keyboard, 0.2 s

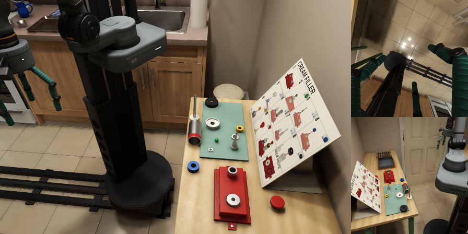R -422 473 576, 3 99 -10, -50 -8 -87, 128. Base. Camera 1615, -2 66 75, 100 2 0

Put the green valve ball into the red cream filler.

> f3
